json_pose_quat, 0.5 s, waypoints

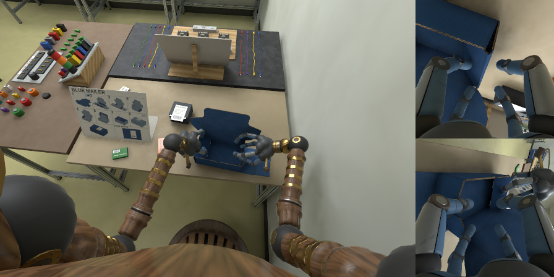R 573 -83 110, 5 84 -54, 65 38 65, 73, tips 0 -45 178, 47 0 179, 0 47 179, -46 1 179. L 592 155 84, 50 -19 -84, -70 49 -53, 74, tips 0 47 179, 49 -1 179, 0 -47 179, -47 0 179. Base. Camera 97 10 1020, 49 8 -87, 16 -99 0
{"right": {"position": [0.573, -0.083, 0.110], "rotation": [0.146, -0.318, -0.819, -0.455], "gripper": 0.073, "thumb": [0.000, -0.045, 0.178], "index": [0.047, 0.000, 0.179], "middle": [0.000, 0.047, 0.179], "ring": [-0.046, 0.001, 0.179]}, "left": {"position": [0.592, 0.155, 0.084], "rotation": [0.181, -0.458, 0.844, -0.213], "gripper": 0.074, "thumb": [0.000, 0.047, 0.179], "index": [0.049, -0.001, 0.179], "middle": [0.000, -0.047, 0.179], "ring": [-0.047, 0.000, 0.179]}, "base": [0.000, 0.000, 0.000]}

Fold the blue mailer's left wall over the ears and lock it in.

{"right": {"position": [0.573, -0.082, 0.100], "rotation": [0.150, -0.317, -0.815, -0.461], "gripper": 0.081, "thumb": [0.000, -0.054, 0.181], "ring": [-0.056, -0.005, 0.181]}, "left": {"position": [0.600, 0.168, 0.077], "rotation": [0.311, -0.401, 0.847, -0.161], "thumb": [0.000, 0.046, 0.179], "index": [0.044, 0.003, 0.178], "middle": [0.000, -0.047, 0.178], "ring": [-0.047, -0.001, 0.179]}}
